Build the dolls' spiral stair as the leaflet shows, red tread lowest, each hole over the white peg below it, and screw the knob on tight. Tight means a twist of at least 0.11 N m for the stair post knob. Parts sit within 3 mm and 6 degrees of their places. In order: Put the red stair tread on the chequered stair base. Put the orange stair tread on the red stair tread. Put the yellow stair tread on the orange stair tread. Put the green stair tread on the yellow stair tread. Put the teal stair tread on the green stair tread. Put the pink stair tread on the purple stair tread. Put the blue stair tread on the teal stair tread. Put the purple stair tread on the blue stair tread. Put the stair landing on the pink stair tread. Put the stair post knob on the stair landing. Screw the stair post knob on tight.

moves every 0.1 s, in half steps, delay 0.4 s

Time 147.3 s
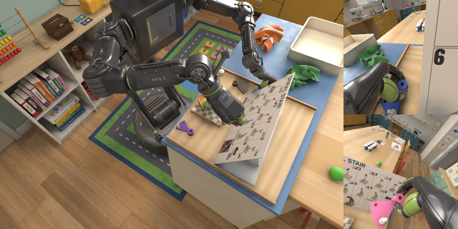C557 R539655349512599512572500431023t514527624i524565625m506565625r490543556l478542551e440621368 L613731430504592461401500490023t515474624i524437626m506436625r490460563l479460556e584673521

L502416526500532500500r500499497l500499498
L488428517500550500500
L475442506500558500500
L467454498500558500500r499499499l500499499
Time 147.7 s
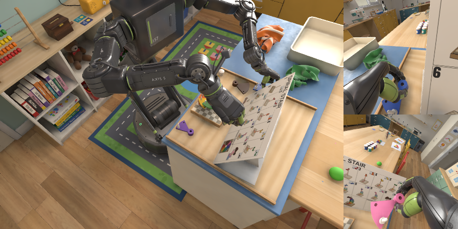C557 R539655349511599512572500431023t514527624i524565625m506565625r490543556l478542551e440621368 L613724431504592461400500490022t515474625i525437626m507436626r491460560l479460554e586668524

L462460495500558500500
L459462494498560500500
L459464492498560500500r500499499
L458464490500558500500
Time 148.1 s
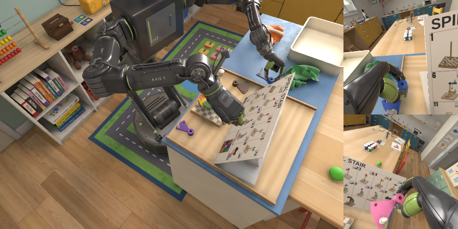C557 R539655349512599512572500431023t514527624i524565625m506565625r490543556l478542551e440621368 L612707436493592462402500517022t515474624i525437626m507436626r491459557l479459552e587658536

L456466490500558500500
L456468488500560500500
L454466489500560500500
L454466489500560500500e510492465
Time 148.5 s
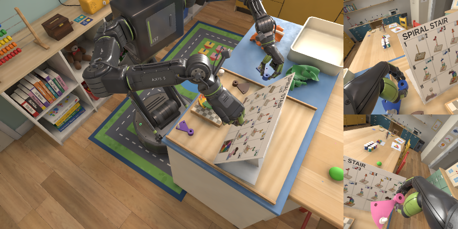C557 R539655349511599512572500431023t514527624i524565625m506565625r490543556l478542551e440621368 L602697434476592469422500563022t515474624i525437626m507436626r490458556l478458551e587654541

L454466489500560500500
L454464489500558500500
L452466491500558500500
L454466491500560500500
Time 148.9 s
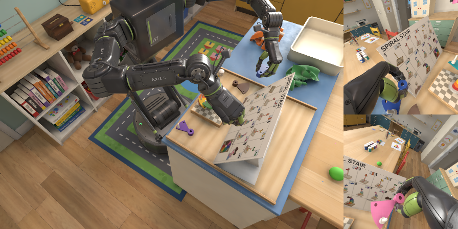C557 R539655349511599512572500431023t514527624i524565625m506565625r490543556l478542551e440621368 L592689432465592483456500590022t515474624i525437626m507436626r490457556l478458551e588652537

L454466489500560500500
L451466487500558500500
L452466489500558500500
L452468489500558500500
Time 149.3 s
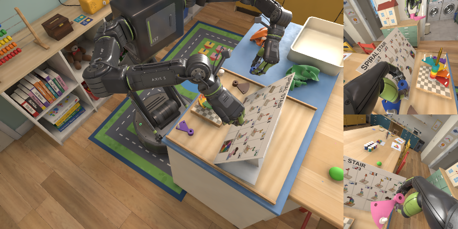C557 R539655349511599512572500431023t514527624i524565625m506565625r490543556l478542551e440621368 L583682430461592499499500600022t515474624i525437626m507436626r490457556l478458551e590652527

Rm500494497 L450470488500558498500e490482418
L449472486500558498500e485478415
L447474485502558500500t502487497e478478413
L447476485502558500500e472480412
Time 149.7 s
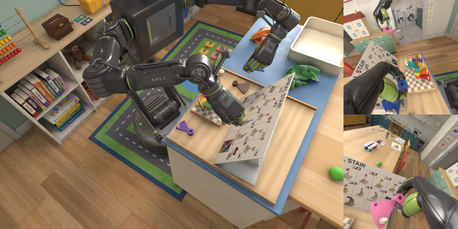C557 R539655349511599512572500431023t514527624i524565625m506565625r490543556l478542551e440621368 L573674428464592516542500591022t515474624i525437626m507436626r490457556l478458551e590651512

L446478483500558500500e466478414
L446484481500558500500e462466415
Re504500501 L443488477500560500500e455454419
L440492476500556500500e449454422
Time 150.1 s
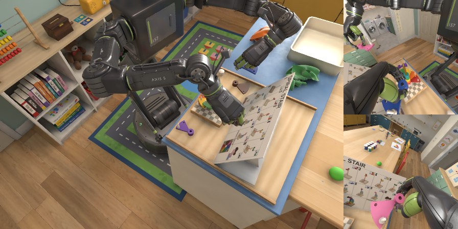C557 R539655349511599512572500431023t515527624i524565625m506565624r490543556l478542551e440621368 L563667425475592530577500564022t515474624i525437626m507436626r490457556l478458551e587647494

L435496473500546500500e447458427
L435506473500534498500e450466438
L457518484500518498500e469480467
L483528496500506500500e489498488
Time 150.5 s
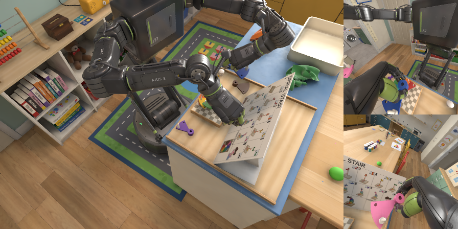C557 R539656349511599512572500431023t515527624i524565625m506565624r490543556l478542551e440621368 L552663420491592538597500524022t516474624i525437626m507436626r490457556l478458551e580640476

L499520502
hold
L500502502
hold
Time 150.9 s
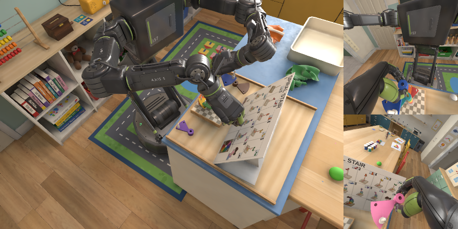C557 R538656349512599512572500431023t515527624i524565625m506565624r490543556l478542551e439621368 L540664415502592539600499497022t516474624i525437626m507436626r490457556l478458551e570633464

hold
hold
L499502504
L500502506
hold
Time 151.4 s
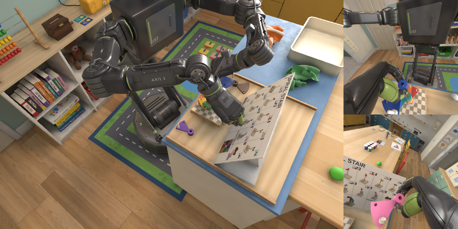C557 R538655349512599512572500431023t515527624i524565625m506565624r490543556l478542551e440621368 L540667414501592539600500497022t516474624i525437626m507436626r490457556l478458551e570634464

hold
hold
L503506503492498500500
L505510505486496501500
L503512505
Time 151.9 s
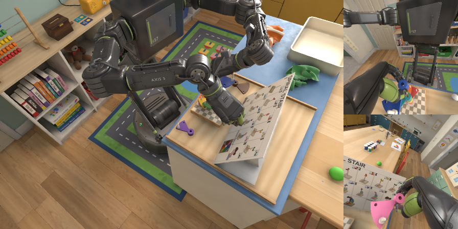C557 R538655349512599512572500431023t515527624i524565625m506565624r490543556l478542551e440621368 L540667415501592539600500497022t516474624i525437626m507436626r490457556l478458551e571634464

L501514504496500501500
L499518502
L499520502
L500520502
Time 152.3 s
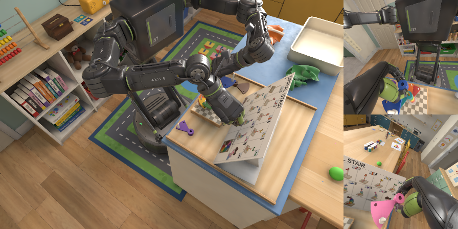C557 R538655349512599512572500431023t515527624i524565625m506565624r490543556l478542551e439621368 L540668415500594534600500499022t516474624i525437626m507436626r490457556l478458551e573635467

L500522502
Rt500512498i500494499m500495499 L499522502
L499520504
L499518504
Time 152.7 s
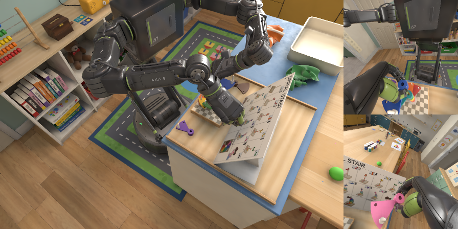C557 R538655349512599512572500431023t515527624i524565625m506565624r490543556l478542551e439621368 L540672415500594533600500499022t516474624i525437626m507436626r490457556l478458551e574637468

L499520504502500500500
L499520502
L499520502e500502498
L499524504
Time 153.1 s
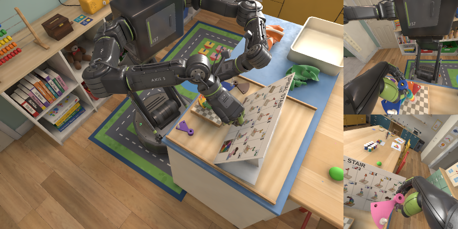C557 R538655349512599512572500431023t514527625i525564626m506565625r490543556l478542551e440621368 L541676415500594533600500499022t516474624i525437626m507436626r490457556l478458551e574639468

Rt502512497 L501528504
L501528504
L499520502
L499512502
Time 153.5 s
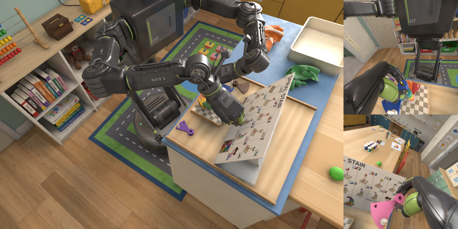C557 R538655349512599512572500431023t514527625i525564626m506565625r490543556l478542551e439621368 L541680415500594534600500499022t515474624i525437626m507436626r490457556l478458551e574641467

hold
hold
hold
L501502504498500500500
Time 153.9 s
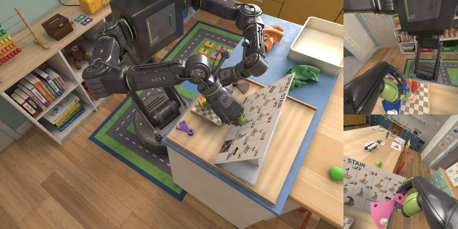C557 R538655349512599512572500431023t514527625i525564626m506565625r490543556l478542551e439621368 L541685415500594534600500499022t515474624i525437626m507436626r490457556l478458551e574643468

L501504504498498500500
L499506504
L499508504
L499510502
L499510502
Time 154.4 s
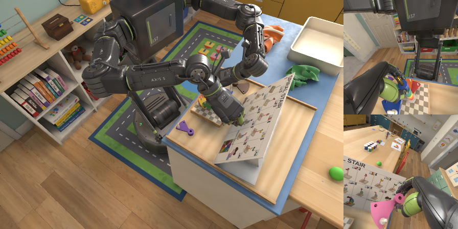C557 R538655349512599512572500431023t514527625i525564626m506565625r490543556l478542551e439620368 L541685415500594533600500499022t515474624i525437626m507436626r490457556l478458551e574644468

L499508504499502502500
Rt503512497 L499506504499506502500
L499504504500512500500
L497502503500520498500
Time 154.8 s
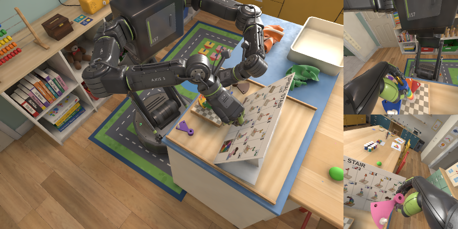C557 R538655349512599512572500431023t514527625i525564626m506565625r490543556l478542551e439620368 L541687415500594533600500500022t516474624i525437626m507436626r490457556l478458551e574644468

L499502502500518500500
L499504504500504500500
L499504504500494500500
L501506504500488500500
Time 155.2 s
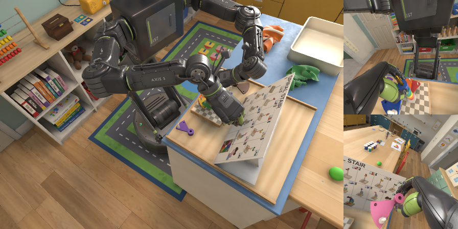C557 R539655349512599512572500431023t515527625i525565626m506565625r490543556l478542551e439620368 L541688415500594533600501495022t515474624i525437626m507436626r490457556l478458551e573645467

L501508504500488500500
L501510504500492500500
L499512504500494500500
L499512504500494500500e503500503
